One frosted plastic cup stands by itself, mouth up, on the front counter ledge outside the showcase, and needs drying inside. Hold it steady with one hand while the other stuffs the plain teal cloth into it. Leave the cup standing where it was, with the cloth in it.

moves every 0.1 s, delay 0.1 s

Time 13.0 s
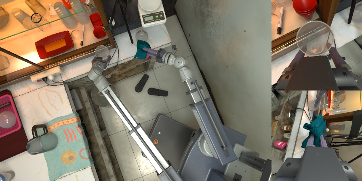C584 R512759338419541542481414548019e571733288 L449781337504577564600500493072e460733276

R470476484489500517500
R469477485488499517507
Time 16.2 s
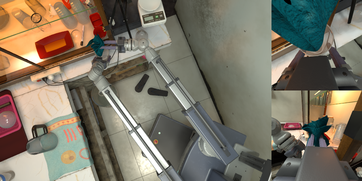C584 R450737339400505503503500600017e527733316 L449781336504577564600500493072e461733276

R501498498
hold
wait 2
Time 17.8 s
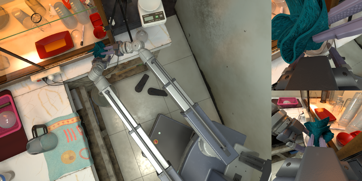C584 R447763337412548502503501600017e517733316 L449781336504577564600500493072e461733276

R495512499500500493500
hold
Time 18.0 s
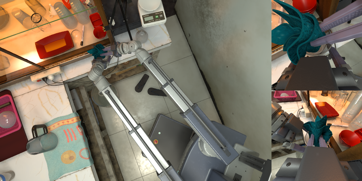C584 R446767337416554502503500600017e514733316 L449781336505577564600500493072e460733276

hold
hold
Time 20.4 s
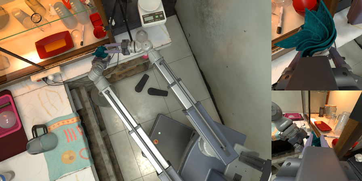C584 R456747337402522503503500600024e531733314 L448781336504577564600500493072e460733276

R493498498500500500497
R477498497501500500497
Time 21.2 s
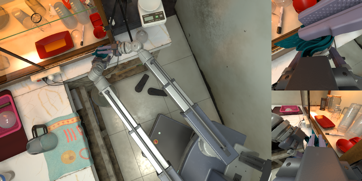C584 R444757337408538502503500600014e517733315 L448781336504577564600500493072e460733276

R500520500500500489500
R499518500500500489500
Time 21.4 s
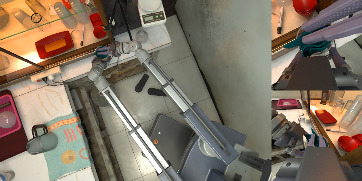C584 R444762337411546502503500600014e515733316 L448781336504577564600500493072e460733276

R499516499500500490500
R498514499500500491500
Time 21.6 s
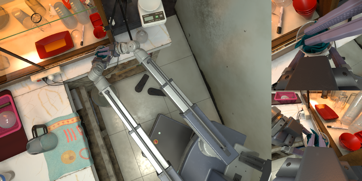C584 R444766337415552502503500600014e512733316 L448781336504577564600500493072e460733276

R498513499500500492500
R498512499500500492500
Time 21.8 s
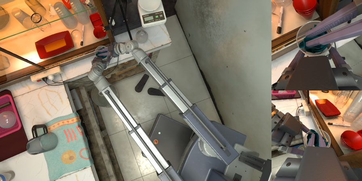C584 R443769337418557502503500600014e510733317 L448781336504577564600500493072e460733276

R500507499
R503497499500500501500
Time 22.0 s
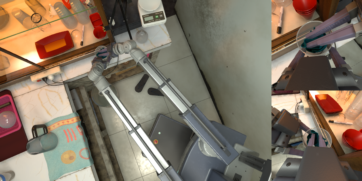C584 R443772337421561502503500600014e509733317 L448781336505577564600500493072e460733276

R508488499500500506500
R512483499500500509500
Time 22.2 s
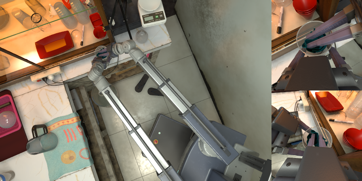C584 R443771337420560502503500600014e511733317 L448781336505577564600500493072e460733276

R516479499501500510500
R520476498501500512500
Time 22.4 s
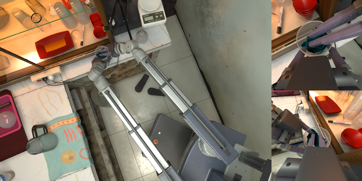C584 R446767337416554502503500600014e516733316 L448781336504577564600500493072e460733276

R526474498500500513500
R533473498500500513500
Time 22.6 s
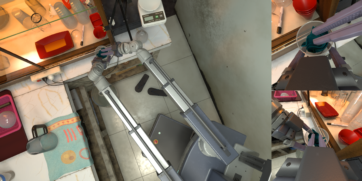C584 R451763337412547502503500600014e523733315 L448781336504577564600500493072e460733276

R539472496500500513500
R544473493500500512500
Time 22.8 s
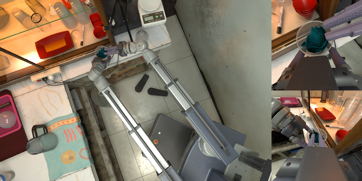C584 R458758337408539502503500600014e532733314 L448781336504577564600500493072e460733276

R544477492501500510500
R542482491501500508500
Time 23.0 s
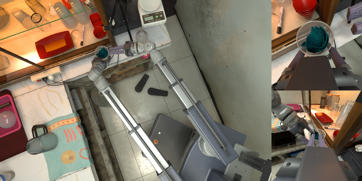C584 R467753336405531503503500600014e542733312 L448781336504577564600500493072e460733276

R531488492500500505500
R515493495
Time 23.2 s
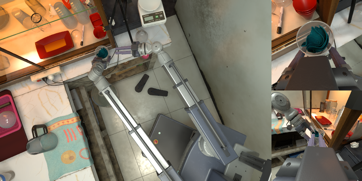C584 R475750334404526503503500600014e549733310 L449781336504577564600500493072e460733276

hold
hold
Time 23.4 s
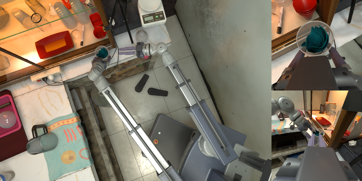C584 R477749333403525503503500600014e550733309 L448781336504577564600500493072e460733276

hold
hold
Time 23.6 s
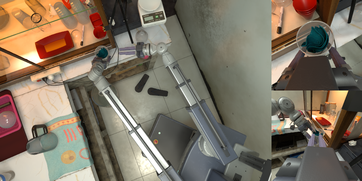C584 R477749333403525503503500600014e550733309 L448781336504577564600500493072e460733276

R500498498500500500521 L501497499500500500508
hold
hold
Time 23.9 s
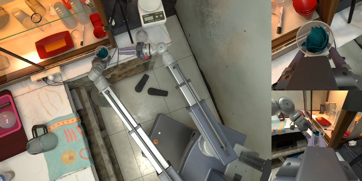C584 R477749333403525503503500600014e550733309 L449781336504577564600500493072e461733276

R501499499
hold
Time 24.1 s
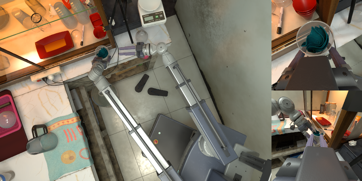C584 R477749333403525503503500600034e550733309 L449781336504577564600500493080e461733276

hold
hold
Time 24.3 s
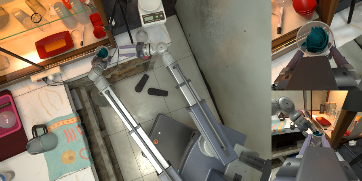C584 R477749333403525503503500600035e550733310 L449781336504577564600500493080e461733276

hold
R500498498501500500540 L499499484
R500498498501500500540 L498499469
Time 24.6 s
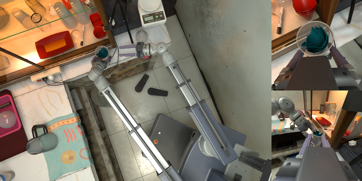C584 R477749334403525503503500600035e550733309 L449781335504577564600500493080e461733274

R500498498500500500540 L497498459
R500498498500500500540 L498498459
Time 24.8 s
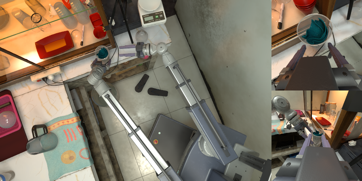C584 R477749333403525503503500600043e550733309 L448781327504577564600500493080e460733267

R500499499500500500536 L498498459
L499499462
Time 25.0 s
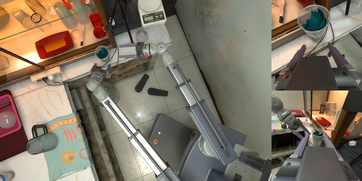C584 R477749333403525503503500600061e550733309 L447781319504577564600500493080e461733259

L498499474
hold
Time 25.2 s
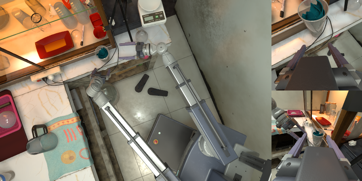C584 R477749333403525503503500600075e550733309 L447781312504577564600500493080e461733253

L500499499
hold
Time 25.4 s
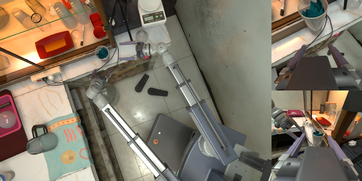C584 R477749333403526503503500600079e550733309 L447781312504577564600500493080e460733253

hold
hold
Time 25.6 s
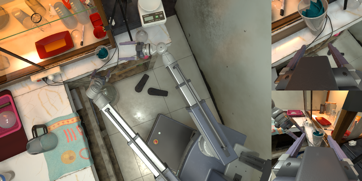C584 R477749333403525503503500600079e550733309 L447781312504577564600500493080e460733253

hold
hold
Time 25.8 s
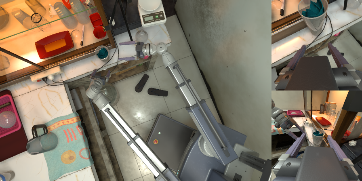C584 R477749333403526503503500600079e550733309 L447781312504577564600500493080e460733253

hold
hold
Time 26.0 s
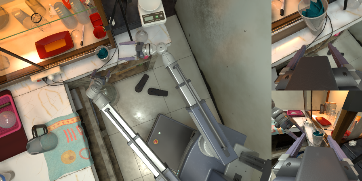C584 R477749333403526503503500600079e550733309 L447781312504577564600500493080e460733253

hold
hold
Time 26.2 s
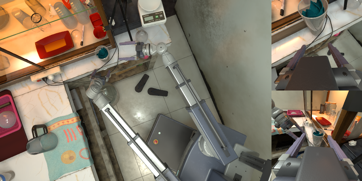C584 R477749333403526503503500600079e550733309 L447781312504577564600500493080e460733253

done
